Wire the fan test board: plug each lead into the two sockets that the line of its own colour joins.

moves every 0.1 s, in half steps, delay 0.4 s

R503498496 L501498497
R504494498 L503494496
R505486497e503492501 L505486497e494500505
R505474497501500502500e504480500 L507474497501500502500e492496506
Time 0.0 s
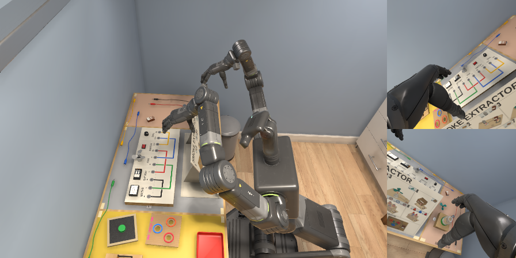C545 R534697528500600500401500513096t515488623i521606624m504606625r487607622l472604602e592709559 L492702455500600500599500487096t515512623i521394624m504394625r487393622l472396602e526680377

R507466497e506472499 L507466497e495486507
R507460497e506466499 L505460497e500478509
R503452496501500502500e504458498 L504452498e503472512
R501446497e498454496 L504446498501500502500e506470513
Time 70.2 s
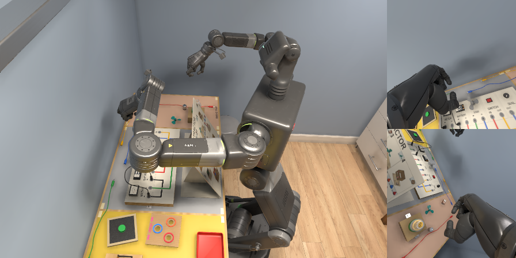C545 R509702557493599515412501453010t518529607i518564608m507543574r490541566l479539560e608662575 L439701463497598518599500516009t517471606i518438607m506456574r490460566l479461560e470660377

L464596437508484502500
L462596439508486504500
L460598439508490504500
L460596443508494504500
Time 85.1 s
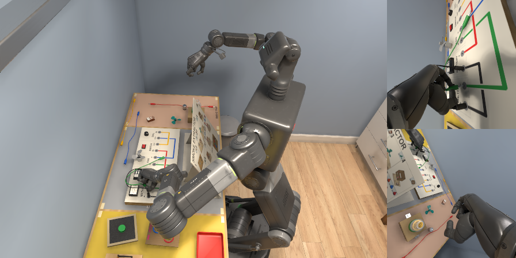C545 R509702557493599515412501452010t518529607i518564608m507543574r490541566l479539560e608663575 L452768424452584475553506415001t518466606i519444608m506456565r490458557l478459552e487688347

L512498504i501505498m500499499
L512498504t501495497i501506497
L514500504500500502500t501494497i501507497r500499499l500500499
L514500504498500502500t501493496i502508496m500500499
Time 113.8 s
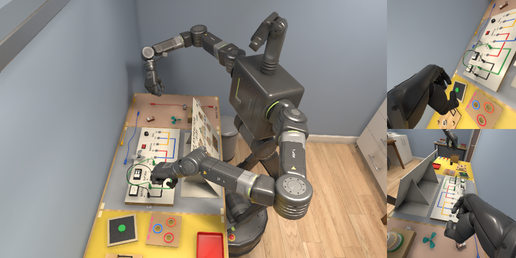C545 R468726548548587490481499402010t518529607i518564608m507543574r490541566l479539560e516669604 L479716395485598486586506450009t518470606i518436608m506456574r490460566l479461559e573659348

R564540589502490499500
R574540581500492500500
R583540571500492500500
R596542553502492499500e545482517
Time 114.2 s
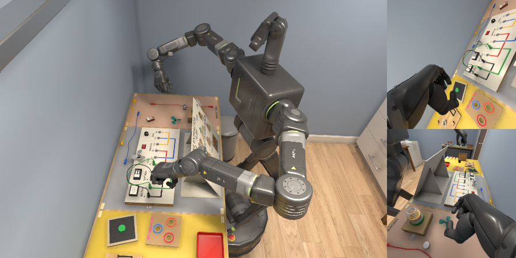C545 R479736569552585493487499401010t518529607i518564608m507543574r490541566l479539560e524667608 L479716395485598486586506450009t518470606i518436608m506456574r490460566l479461559e573659348

R603542533502492499500e546482514
R609544513501494502500e547476511
R608544497e540474508
R600546483e529484506
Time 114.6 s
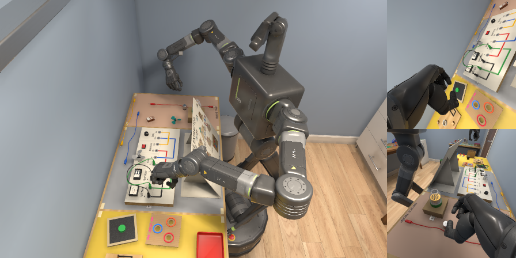C545 R496746586553585496493499400010t518529607i518564608m507543574r490541566l479539560e533663611 L479716395485598486586506450009t518470606i518436608m506456574r490460566l479461559e573659348

R587546477e518492503
R566544478
R551542480
R530538484
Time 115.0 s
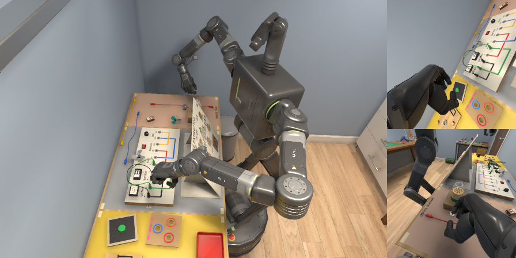C545 R519756589553585498497500400010t518529607i518564608m507543574r490541566l479539560e541659613 L479716395485598486586506450009t518470606i518436608m506456574r490460566l479461559e573659348

R517534490
R507520496
hold
hold
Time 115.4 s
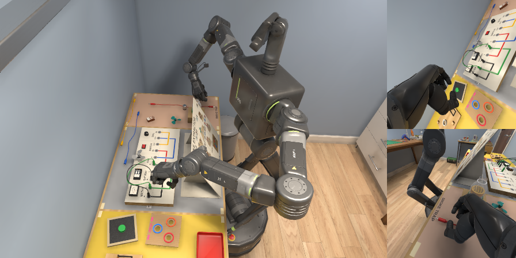C545 R533766585553585498497500400010t518529607i518564608m507543574r490541566l479539560e540660613 L479716395485598486586506450009t518470606i518436608m506456574r490460566l479461559e573659348

hold
hold
hold
R498498497
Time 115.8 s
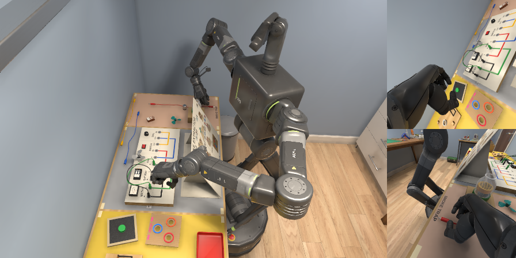C545 R534770584553585498497500400010t518529607i518564608m507543574r490541566l479539560e538661613 L479716395485598486586506450009t518470606i518436608m506456574r490460566l479461559e573659348

R495498496
hold
R499498498
hold
R503500498t500499500i500501500
R510510496
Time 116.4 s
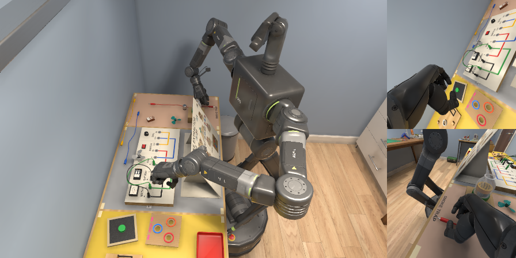C545 R534770584553585498497500400010t518529607i518564608m507543574r490541566l479539560e538661613 L479716395485598486586506450009t518470606i518436608m506456574r490460566l479461559e573659348

R516522495
R517528494
R516528492500502500500
R511526495
R503522498
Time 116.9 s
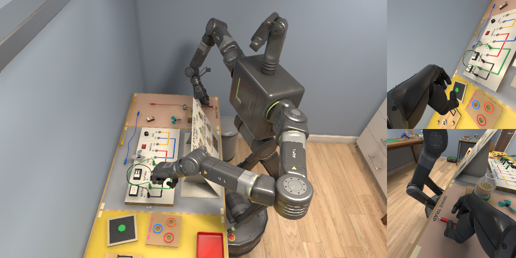C545 R535771583553585498497500400011t517529607i518565608m507543574r490541566l479539560e537662612 L479716395485598486586506450009t518470606i518436608m506456574r490460566l479461559e573659348

R499518498
R499510498
R501504497
hold
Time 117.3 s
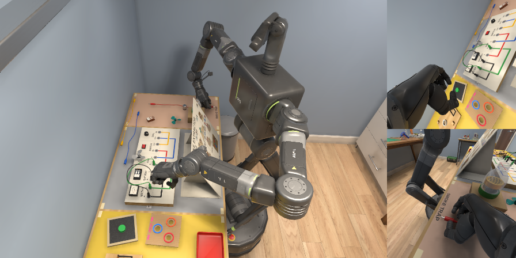C545 R538778583553585498496500400011t517529607i518565608m507544574r490541566l479539560e532666611 L479716395485598486586506450009t518470606i518436608m506456574r490460566l479461559e573659348

Ri500501500
hold
Rt500503500i500497500
Rt500505500i500495500
